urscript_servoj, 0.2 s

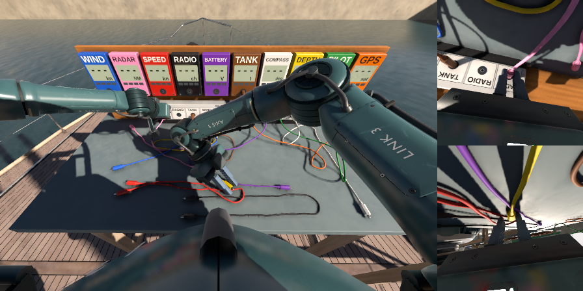R joints 97 -10 -124 74 -58 102 16, 350 -35 16, -37 -60 -71, 85 -52 -1, 24. L joints 102 39 -122 90 -127 43 -105, 647 228 59, 70 0 -72, 1 100 1, 13. Torso joints 362. Base. Head 0 46. Camera 108 0 441, 70 0 -72, 0 -100 0
servoj([1.6911, -0.1728, -2.1627, 1.2950, -1.0134, 1.7776, 0.2754]) # right
rq_move(200) # right
servoj([1.7724, 0.6829, -2.1276, 1.5631, -2.2213, 0.7421, -1.8408]) # left
rq_move(225) # left
set_torso([0.362])
set_base([0.000, 0.000, 0.0000])
set_head([-0.0005, 0.8013])

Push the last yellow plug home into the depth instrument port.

servoj([1.6834, -0.1765, -2.1663, 1.2756, -1.0131, 1.7863, 0.2617]) # right
rq_move(167) # right
servoj([1.7618, 0.6691, -2.1216, 1.5286, -2.2349, 0.7231, -1.8386]) # left
rq_move(254) # left
set_base([0.000, 0.000, 0.0003])
